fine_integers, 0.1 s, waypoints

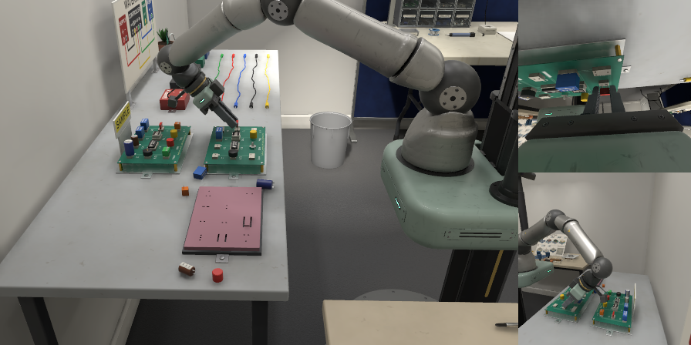R 509 -239 58, -66 -1 -75, 0 -100 1, 18. Base. Camera 409 906 559, 2 -87 -50, -100 -2 0
50857,-23862,5791,29291,-61,-11033,1818,0,0,0

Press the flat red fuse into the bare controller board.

50845,-23824,5412,29290,-155,-11082,0,-23,1,0
